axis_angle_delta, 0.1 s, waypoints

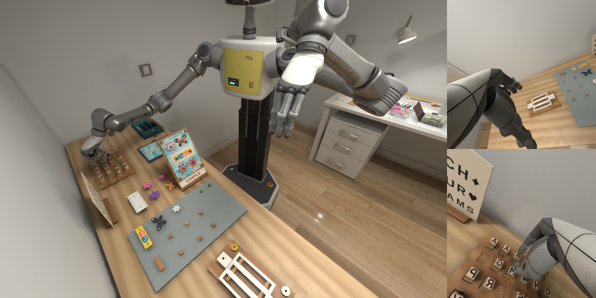R 769 -464 95, -2 0 -100, 95 -30 -2, 10, tips 16 32 134, 17 70 136, 7 47 80, -11 43 72. L 593 356 474, 0 0 -100, -100 0 0, 104, tips 9 10 133, 25 -112 135, 7 -113 135, -11 -113 131. Base. Camera 1015 451 712, -65 -43 -63, -52 85 -4

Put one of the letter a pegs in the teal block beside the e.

right position: 3.5 1.4 -1.9; rotation: -0.22 -0.46 -0.86 1.7; gripper: 0.9; thumb: 0.0 0.0 0.0; index: 0.1 0.0 0.0; middle: 0.0 0.0 0.0; ring: 0.0 0.0 0.0
left position: 0.0 0.0 0.0; rotation: -0.91 -0.41 -0.13 0.1
